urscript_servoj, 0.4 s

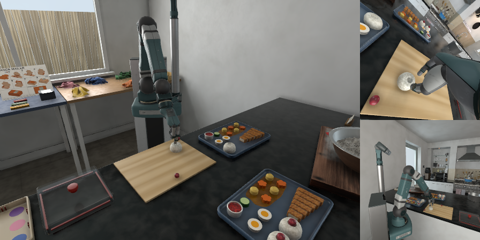R joints -17 11 130 2 -3, 502 145 70, 1 -3 -100, 95 32 0, 17, tips 15 25 125, 15 69 125, 6 44 74. Torso joints 640. Base. Camera 1297 139 523, -91 4 -42, 5 100 -1
servoj([-0.2881, 0.1856, 2.2718, 0.0407, -0.0437])
rq_move(211)
set_thumb([0.015, 0.025, 0.125])
set_index([0.015, 0.069, 0.125])
set_middle([0.006, 0.044, 0.074])
set_torso([0.640])
set_base([0.000, 0.000, 0.0000])

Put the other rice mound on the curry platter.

servoj([-0.3061, 0.2783, 2.2922, -0.0724, -0.0409])
rq_move(140)
set_thumb([0.015, 0.007, 0.124])
set_index([0.015, 0.087, 0.125])
set_base([0.000, 0.000, 0.0006])
